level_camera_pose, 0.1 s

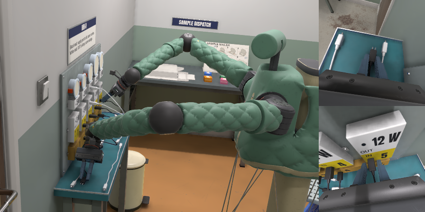R -251 676 1986, -71 70 4, 5 0 100, 28. L -245 824 1392, -7 71 -70, -99 0 11, 17. Base. Camera 1591, 3 33 94, 100 -8 0
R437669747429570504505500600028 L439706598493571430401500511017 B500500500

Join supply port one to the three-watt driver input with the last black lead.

R439667746 L439706598493571430401500511008
